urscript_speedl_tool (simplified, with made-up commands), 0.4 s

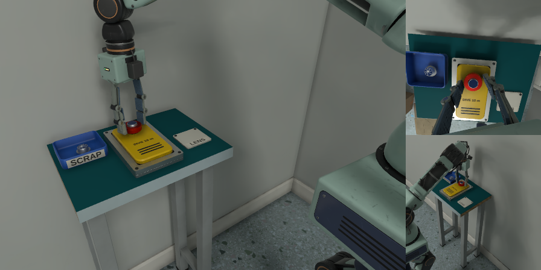R -188 346 660, 0 100 0, 57 0 82, 57. Camera 406, 0 51 86, 100 0 0

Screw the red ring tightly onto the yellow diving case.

speedl(in_tool([0.001, 0.000, -0.001, 0.00, 0.00, 0.01]), a=5)
rq_move(180)
